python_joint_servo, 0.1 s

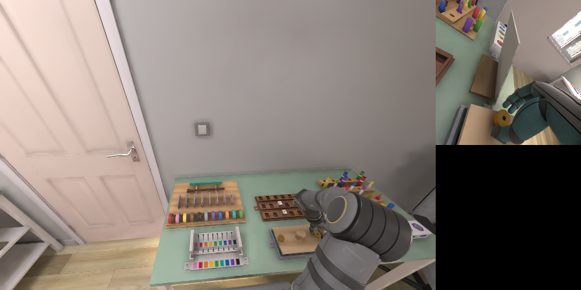R joints 59 28 26 115 116 -56 -50, 315 -311 63, 0 0 -100, -50 -87 0, 34, tips 12 16 105, 18 63 106, 3 63 106. Torso joints 510. Base. Camera 28 150 724, 84 -8 -53, -9 -100 0
arm.servo_j([1.022, 0.491, 0.446, 2.014, 2.027, -0.986, -0.877])
arm.gripper.move(0.034)
arm.move_thumb(0.012, 0.016, 0.105)
arm.move_index(0.018, 0.063, 0.106)
arm.move_middle(0.003, 0.063, 0.106)
torso.move(0.510)
base.move(0.000, 0.000, 0.000)

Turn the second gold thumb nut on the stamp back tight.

arm.servo_j([1.036, 0.457, 0.447, 2.068, 1.973, -0.915, -0.917])
arm.move_thumb(0.012, 0.017, 0.105)
arm.move_middle(0.003, 0.063, 0.105)
